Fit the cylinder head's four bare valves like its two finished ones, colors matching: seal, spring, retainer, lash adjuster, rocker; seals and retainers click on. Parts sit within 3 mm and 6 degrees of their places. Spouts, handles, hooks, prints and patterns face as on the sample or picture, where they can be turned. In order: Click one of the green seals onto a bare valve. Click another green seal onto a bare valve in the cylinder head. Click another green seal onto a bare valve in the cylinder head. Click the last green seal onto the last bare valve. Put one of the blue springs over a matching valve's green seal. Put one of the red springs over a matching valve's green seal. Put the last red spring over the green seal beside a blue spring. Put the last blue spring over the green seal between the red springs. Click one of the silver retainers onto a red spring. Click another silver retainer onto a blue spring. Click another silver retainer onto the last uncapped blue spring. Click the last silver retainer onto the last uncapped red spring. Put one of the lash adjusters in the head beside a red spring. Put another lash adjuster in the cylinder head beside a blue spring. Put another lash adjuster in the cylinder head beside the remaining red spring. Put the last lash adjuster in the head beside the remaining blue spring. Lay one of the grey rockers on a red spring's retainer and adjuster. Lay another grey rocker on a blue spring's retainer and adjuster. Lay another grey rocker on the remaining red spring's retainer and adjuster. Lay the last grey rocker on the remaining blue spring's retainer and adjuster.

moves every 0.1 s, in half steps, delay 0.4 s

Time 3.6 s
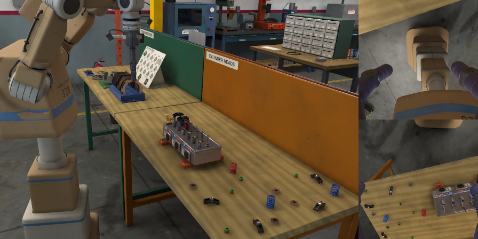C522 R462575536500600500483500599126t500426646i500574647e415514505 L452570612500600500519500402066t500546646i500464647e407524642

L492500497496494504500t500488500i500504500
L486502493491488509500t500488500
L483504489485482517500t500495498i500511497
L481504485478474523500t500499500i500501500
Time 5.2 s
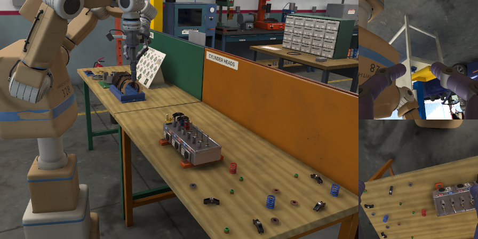C522 R462575536500600500483500599126t500426646i500574647e415514505 L456576603483572433596498473030t500523646i500477647e404530669

L493612604526436526500e476532555
L471610610534444524500e477530547
L452608619540450525500e477530543
L436596618543460523500e478528537
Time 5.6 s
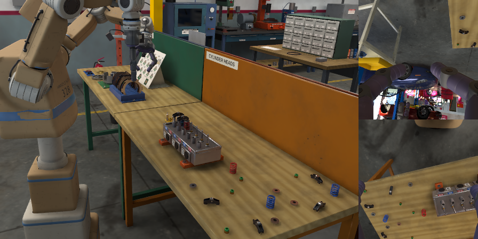C522 R462575536500600500483500599126t500426646i500574647e415514505 L464595618505573432594519528030t500523646i500477647e399536683

L424586617545468521500e478526533
L420568611543476519500e480524527
L425550599541484517500e485520521
L430538588537488514500e489518515
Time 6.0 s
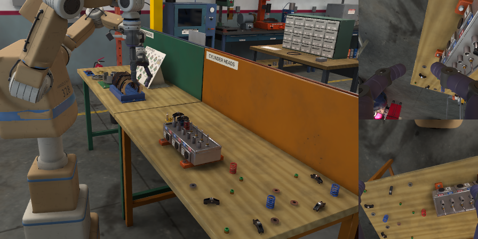C522 R462575536500600500483500599126t500426646i500574647e415514505 L455619644512589457573522565030t500523646i500477647e393543694

L437526574533492512500e491516511
L448516557525494512500e495512508
L463508540519496509500e500506504
L478502523512498505500e504502500
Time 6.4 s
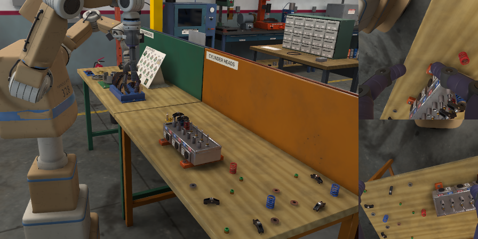C522 R462575536500600500483500599126t500426646i500574647e416514505 L439632667506599485561509579030t500523646i500477647e387548701

L489498507506500502500e504500498
hold
hold
hold
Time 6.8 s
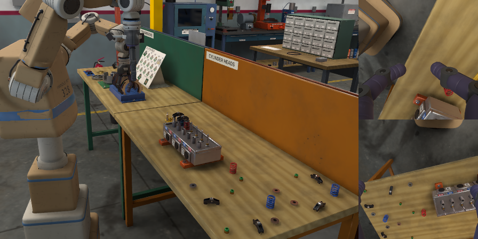C522 R462575536500600500483500599126t500426646i500574647e416514505 L431635678500600499558501582030t500523646i500477647e385551703

hold
hold
L496494496
L496494494
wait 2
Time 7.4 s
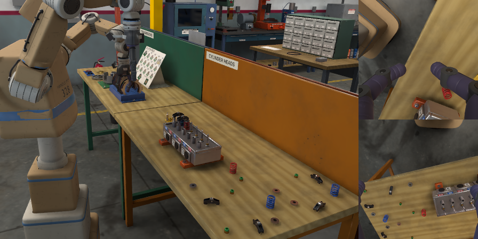C522 R462575536500600500483500599126t500426646i500574647e415514505 L431635678500600500558500581030t500523646i500477647e386551702

hold
B502500500
B506502501
B512503502
B517505504
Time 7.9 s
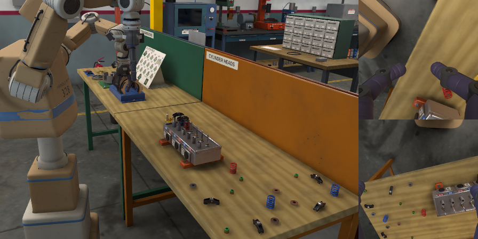C522 R462575536500600500483500599126t500426646i500574647e415514505 L431635677500600500558500581030t500523646i500477647e386550702

B523506505
B529508505
B533509506
B537510507
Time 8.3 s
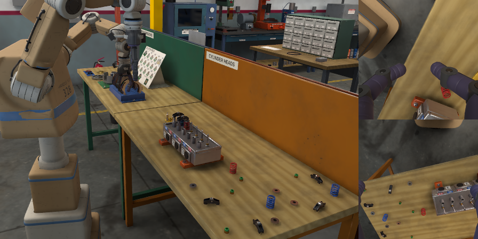C522 R465574538500600500483500599126t500426646i500574647e420514508 L433634679500600500558500582030t500523646i500477647e389550704

B540511508
B542512508
B544512508
B545512509
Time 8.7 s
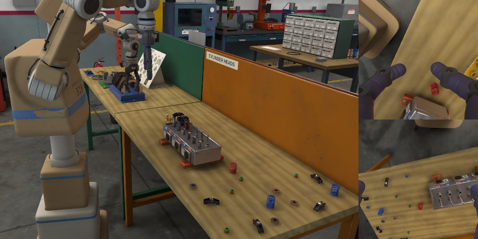C522 R478575546500600500481500598126t500426646i500574647e435514515 L444635686500600500556500583030t500523646i500477647e400550711

B544512509
B544512508
B541512508
B539511508
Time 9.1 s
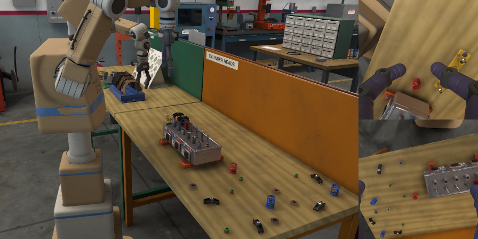C522 R496575557500600500479500598126t500426646i500574647e453514525 L458635696500600500554500584030t500523646i500477647e414550720

B536510507
B532509506
B528508505
B522506504
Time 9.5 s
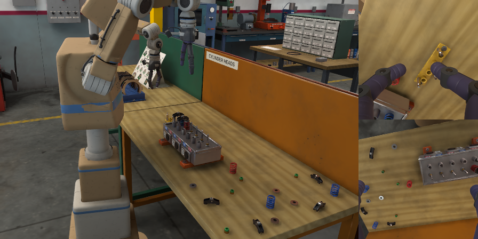C522 R514575568500600500476500597126t500426646i500574647e471514535 L472635707500600500552500585030t500523646i500477647e427550729

B516504503
B511503502
hold
hold
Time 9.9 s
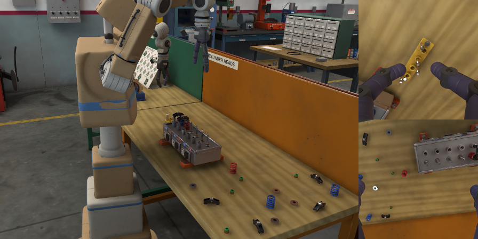C522 R526575577500600500475500597126t500426646i500574647e483514542 L482635714500600500551501586030t500523646i500477647e435550736

hold
hold
hold
R511502485t500504500i500496500
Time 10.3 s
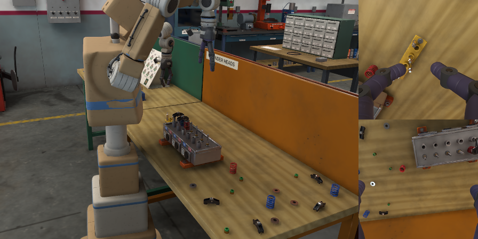C522 R530574579500600500474500597126t500426646i500574647e486514543 L485635716500600500550500586030t500523646i500477647e437550737

R524506468t500512500i500488500e503500492
R538522448e508502476
R544538437t500510500i500489500e522510465
R551548429500502500500t500507500i500490500
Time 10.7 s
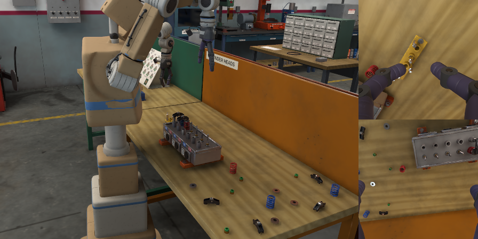C522 R530575579500600500474500597126t500426646i500574647e486514543 L485635716500600500550500586030t500523646i500477647e438550737

R551550429t500506500i500489500
R549552429500502498500t500505500i500489500
R545556429t500506500i500489500
R541556427500502498500t500507500i500489500
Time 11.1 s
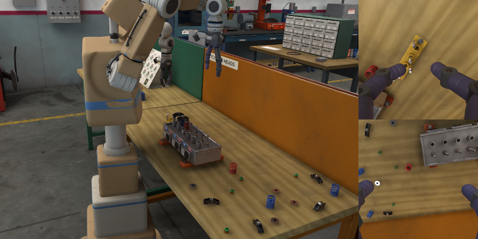C522 R538581568500600500474500597105t500439646i500560647e490516536 L485635716500600500550500586030t500523646i500477647e438550737

R537556426t500508500i500489500
R537560424t500508500i500489500
R533560426498502498500t500508500i500488500
R529562426t500508500i500488500
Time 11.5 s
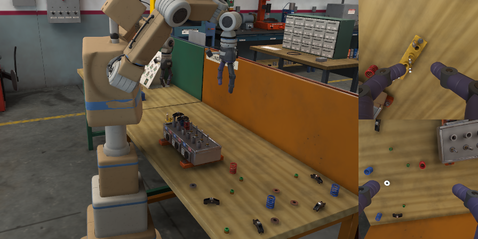C522 R549593553500600500476500597085t500446647i500548647e498523527 L485635716500600500550500586030t500523646i500477647e438550737

R525562424500502500500t500507500i500488500
R519562425500502500500t500511500i500489500
R515564425t500512500i500494500
R509566424498502498500t500512499i500495499
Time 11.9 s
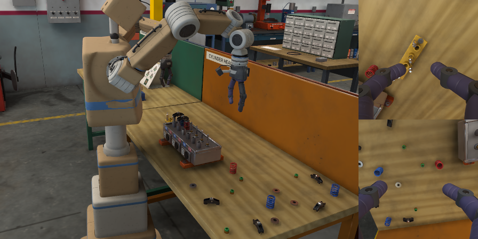C522 R558606537500600500477500597062t500456647i500535647e505532517 L485634716500600500550500586030t500523646i500477647e438550737

R505564426t500506499
R501564426t500509497i500484495
R497566426500502498500t500504500i500499500
R489566427t500503501e501556458
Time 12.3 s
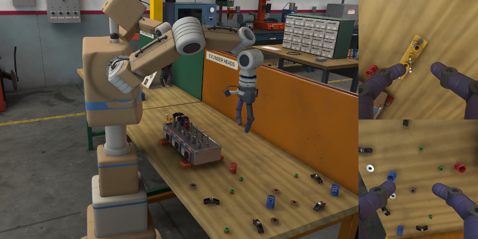C522 R562621521499600500478499598039t500468647i500524647e509543507 L485634716500600500550500586030t500523646i500477647e437550737

R485568427t500499501i500503501e499566456
R479566428498502500500t500502501i500504501e493562459
R475566428t500502500e488558463
R468564434500502500500e480550463
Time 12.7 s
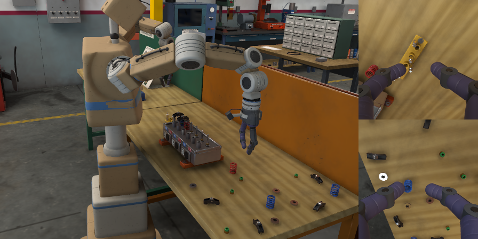C522 R563636504500600501479499598023t500477645i500516645e509554498 L485634716500600500550500586030t500523646i500477647e438550737

R464564433e478548464
R460562433500502498500e474550464
R458558437
R456554443
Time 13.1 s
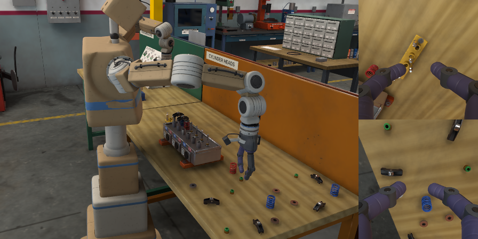C522 R558651489499600500480500598026t500478646i500521646e506566489 L485634716500600500550500586030t500523646i500477647e438551737

R461542455
R476522476498502500500
hold
hold
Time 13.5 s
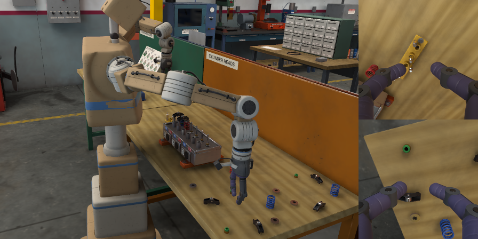C522 R550665475500600501481499598027t500478646i500521646e500575481 L485634716500600500550500586030t500523646i500477647e438550737

hold
hold
hold
hold
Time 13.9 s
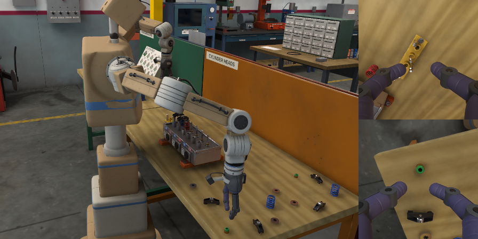C522 R546670470500600500482500598027t500478646i500521646e498577480 L485634716500600500550500586030t500523646i500477647e438550737

R496496502
R496494502
R496492504
hold
hold
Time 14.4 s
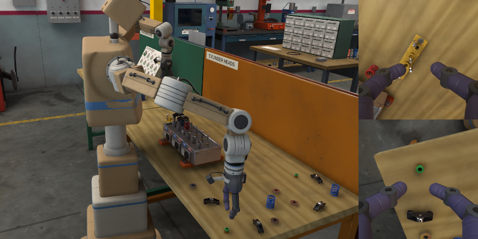C522 R546670470500600500482500598027t500478646i500521646e498577480 L485634716500600500550500586030t500523646i500477647e438550737

hold
R496524502e506522504
R496550502e509534509
R494556502502500498500e510532507
R496546504
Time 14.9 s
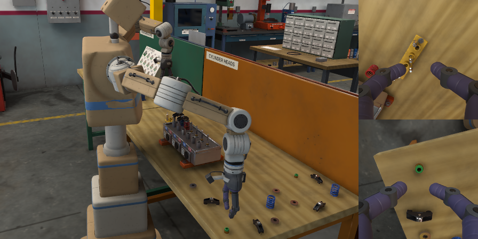C522 R546669470500600500482500598027t500478646i500521646e497577479 L485634716500600500550500586030t500523646i500477647e438550737

R496528502
R496508502
hold
hold
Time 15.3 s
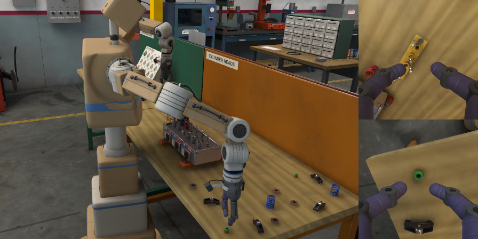C522 R546679471500600501482499598027t500478646i500521646e499583481 L485634716500600500550500586030t500523646i500477647e438550737

R498504500498498500500
R498514500
R498520502
R498520502
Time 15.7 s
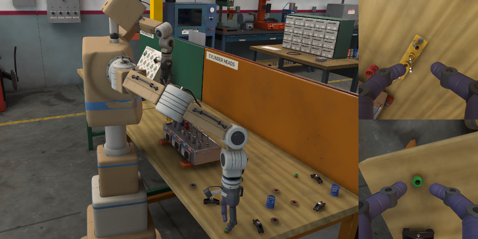C522 R545682471500600501482499598027t500478646i500521646e499584481 L485634716500600500550500586030t500523646i500477647e438550737

R498512502
hold
hold
Rt500505500i500495500
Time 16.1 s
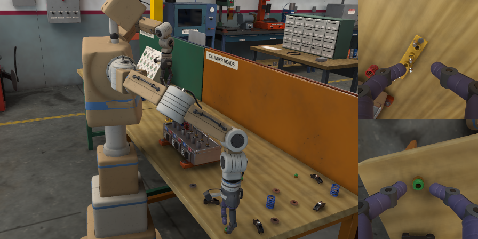C522 R546686471500600500481500598027t500478646i500521646e500586482 L485634716500600500550500586030t500523646i500477647e438550737

hold
Rt500505500
Rt500505500i500495500
Rt500505500i500495500
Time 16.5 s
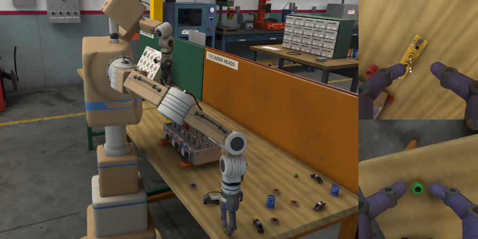C522 R546687471500600500481500598026t500479646i500521647e501586482 L485634716500600500550500586030t500523646i500477647e438550737

Rt500505500i500495500
Rt500501500i500499500
Rt500503498i500494497
Rt500506497i500490496
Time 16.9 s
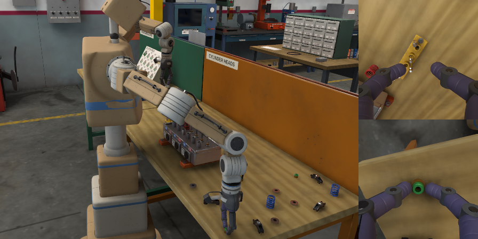C522 R546687471500600500481500598013t500485646i500515647e501586482 L485634716500600500550500586030t500523646i500477647e438550737

Ri500490496
Rt500507498
hold
hold
R495476516500502500500
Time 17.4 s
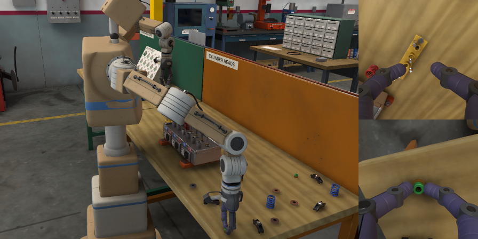C522 R546687471500600500481500598011t500486646i500514646e501586482 L485634716500600500550500586030t500523646i500477647e438550737

R491458538500504500500
R488450567500508500500
R484452591500510500500
R483452603500510500500
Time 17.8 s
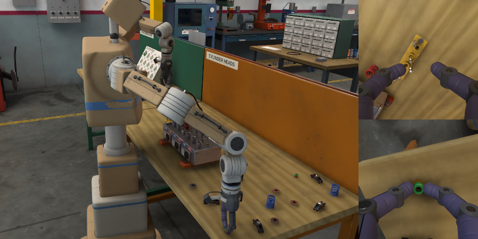C522 R545687471500600500481500598010t500487646i500514646e500585481 L485634716500600500550500586030t500523646i500477647e438550737

R481454609500510502500
R481458609500510502500e521482515
R481460611502510500500
R481462609502512502500
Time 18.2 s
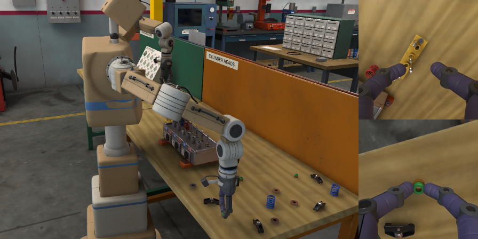C522 R543677487501600500487501599010t500487646i500514646e496581478 L485634716500600500550500586030t500523646i500477647e438550737

R481462609502512502500
R481464611502510502500e551468551
R479464611502510502500e554454564
R481466611500512502500e554458568
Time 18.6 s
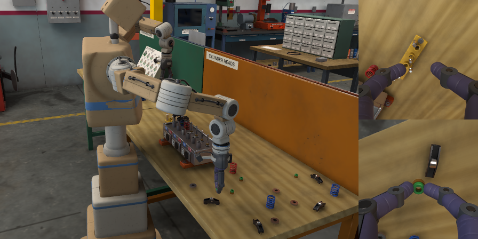C522 R540668510501600499495501600010t500487646i500514646e501578482 L485634716500600500550500586030t500523646i500477647e438550737

R479468609500512502500e551460580
R479468611502510500500e546464587
R481468609502510500500e540472589
R481470609502512500500e534470594
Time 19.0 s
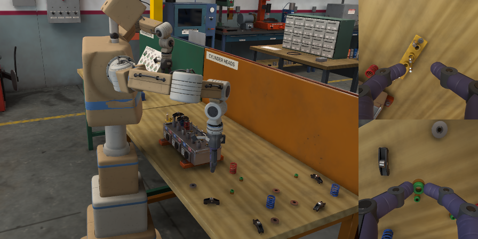C522 R536661533500600499503501600010t500487646i500514646e511570494 L485635716500600500550500586030t500523646i500477647e438550737

R481472611502512502500e527466602
R481474609502512502500e519472604
R481476609502512500500
R481478609502510500500
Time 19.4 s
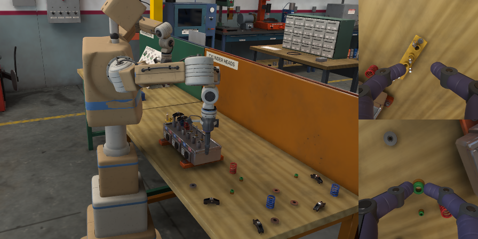C522 R532655557500600499511501599010t500487646i500514646e520563513 L485634716500600500550500586030t500523646i500477647e438550737

R481480607502510500500
R481484611502512500500
R481488611500512500500e483496609
R481490607500510498500e469486610
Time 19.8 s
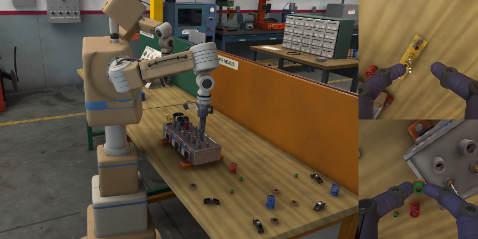C522 R529650581500600499519501598010t500487646i500514646e523558536 L485635716500600500550500586030t500523646i500477647e438550737

R483494605502510498500e461492606
R484500593502510498500
R487502575502508500500
R491502540
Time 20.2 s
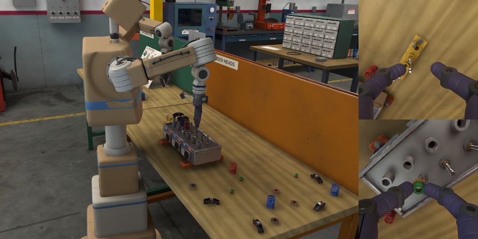C522 R525647606499600499528502596010t500487646i500514646e519557560 L485635716500600500550500586030t500523646i500477647e438550737

R497500510
R498498496502500498500
hold
hold
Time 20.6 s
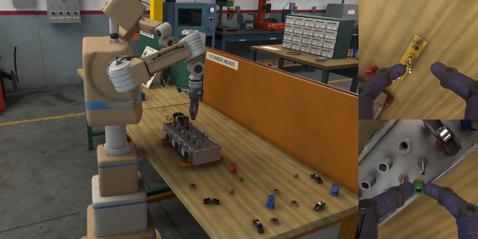C522 R522647625499600499534502594010t500487646i500514646e513558575 L485635716500600500550500586030t500523646i500477647e438550737

hold
hold
R498498494
R501498492
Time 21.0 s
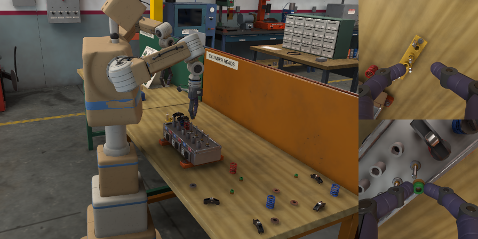C522 R522648625500600499534501594010t500487646i500514646e513558575 L485634716500600500550500586030t500523646i500477647e438550737

hold
hold
hold
R490506493
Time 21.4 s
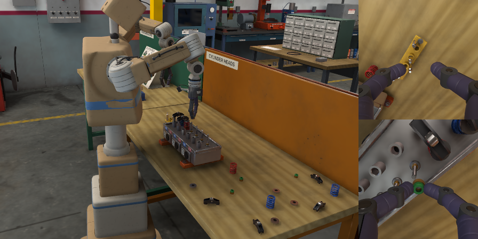C522 R522648625500600499534500594010t500487646i500514646e513558574 L485635716500600500550500586030t500523646i500477647e438550737

R485512491500500502500
R486508493
R494502496
hold
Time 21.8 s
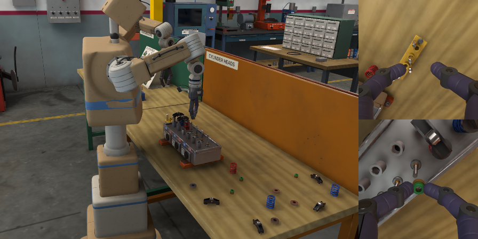C522 R522648625500600499534500594010t500487646i500514646e513559574 L485635716500600500550500586030t500523646i500477647e438550737

hold
R498506496
R500514496
R500520496
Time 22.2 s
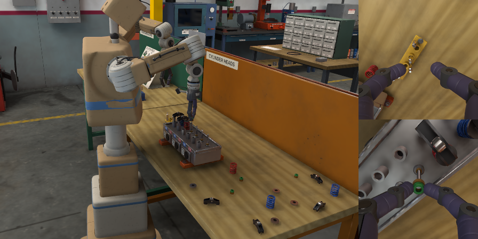C522 R520650624499600499534501594010t500487646i500514646e514560574 L485635716500600500550500586030t500523646i500477647e438550737

R498524496
R498534496502500498500
R498546498
R498544498
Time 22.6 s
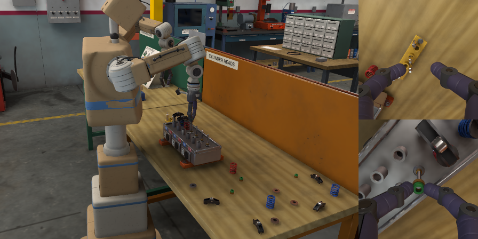C522 R520652624499600499534501594010t500487646i500514646e514562574 L485635716500600500550500586030t500523646i500477647e438550737

R498534496
R496518496
hold
R498498498
